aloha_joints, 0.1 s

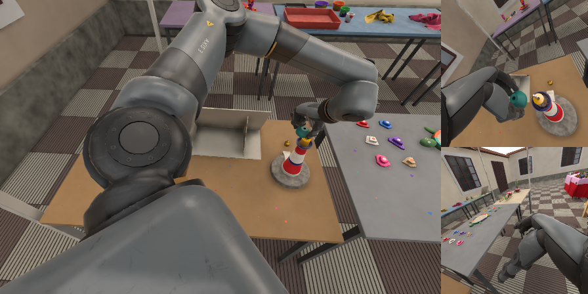R joints -40 39 35 130 -108 46 -141, 421 -349 374, 47 58 -67, 81 -58 6, 96, tips 17 -13 122, 29 106 124, 6 107 125, -18 107 121. L joints 85 64 -94 89 -112 91 -55, 571 287 294, 1 -1 -100, -17 -99 1, 37, tips 16 -19 123, 26 -73 125, 6 -72 124, -13 -42 57. Torso joints 790. Base. Head 56 52. Camera 91 63 778, 34 51 -79, 83 -55 0
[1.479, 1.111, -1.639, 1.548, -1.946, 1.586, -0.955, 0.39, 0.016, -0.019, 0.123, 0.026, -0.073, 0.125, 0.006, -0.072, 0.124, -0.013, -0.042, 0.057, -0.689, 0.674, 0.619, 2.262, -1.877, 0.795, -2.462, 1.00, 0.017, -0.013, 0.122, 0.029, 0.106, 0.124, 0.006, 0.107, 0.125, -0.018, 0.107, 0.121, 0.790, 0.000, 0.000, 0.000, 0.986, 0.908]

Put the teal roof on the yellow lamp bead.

[1.473, 1.041, -1.622, 1.413, -1.932, 1.563, -1.019, 0.23, 0.018, -0.034, 0.121, 0.025, -0.064, 0.123, 0.006, -0.065, 0.122, -0.013, -0.041, 0.058, -0.690, 0.674, 0.620, 2.262, -1.877, 0.795, -2.463, 1.00, 0.017, -0.013, 0.122, 0.029, 0.106, 0.124, 0.006, 0.107, 0.125, -0.018, 0.107, 0.121, 0.790, 0.000, 0.000, 0.000, 0.985, 0.908]
